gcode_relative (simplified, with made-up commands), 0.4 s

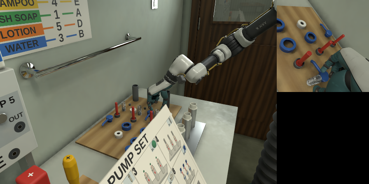R 380 -516 69, 0 1 -100, 79 -61 0, 19, tips 15 23 124, 15 71 125, 6 43 74, -10 40 66, -22 39 59. Base. Camera 891 59 515, -53 -73 -43, -81 59 -3

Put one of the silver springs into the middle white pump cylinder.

G91 G1 X0.3 Y0.3 Z-9.8 A0.0 B0.0 C0.0 S12.3
M100 (thumb) 0.1 4.1 0.0
M100 (index) 0.2 -5.6 0.1
